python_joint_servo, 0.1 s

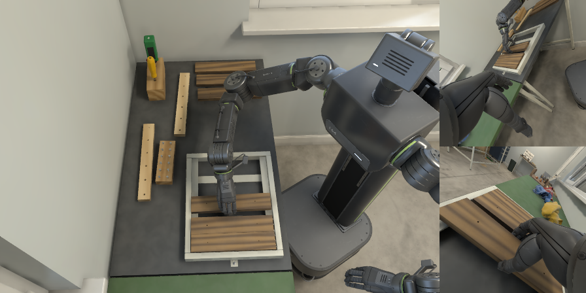R joints 48 45 -61 103 77 -58 -14, 481 -101 825, -11 6 -99, 48 88 0, 54, tips 13 7 105, 17 73 106, 3 73 106, -11 73 102, -23 71 92. L joints 115 108 -112 128 109 -67 -43, 332 342 956, 0 0 -100, -50 87 0, 81, tips 13 10 103, 18 -89 104, 3 -90 105, -11 -90 102, -24 -88 86. Torso joints 686. Base. Camera 792 322 1993, -28 -46 -84, -85 53 0
right.servo_j([0.834, 0.784, -1.064, 1.792, 1.339, -1.010, -0.241])
right.gripper.move(0.054)
right.move_thumb(0.013, 0.007, 0.105)
right.move_index(0.017, 0.073, 0.106)
right.move_middle(0.003, 0.073, 0.106)
right.move_ring(-0.011, 0.073, 0.102)
right.move_little(-0.023, 0.071, 0.092)
left.servo_j([2.001, 1.888, -1.957, 2.237, 1.908, -1.170, -0.745])
left.gripper.move(0.081)
left.move_thumb(0.013, 0.010, 0.103)
left.move_index(0.018, -0.089, 0.104)
left.move_middle(0.003, -0.090, 0.105)
left.move_ring(-0.011, -0.090, 0.102)
left.move_little(-0.024, -0.088, 0.086)
torso.move(0.686)
base.move(0.000, 0.000, 0.000)

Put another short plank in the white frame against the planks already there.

right.servo_j([0.823, 0.786, -1.078, 1.809, 1.275, -0.990, -0.223])
right.gripper.move(0.039)
right.move_thumb(0.015, 0.042, 0.097)
right.move_index(0.017, 0.055, 0.104)
right.move_middle(0.004, 0.061, 0.104)
right.move_ring(-0.010, 0.068, 0.102)
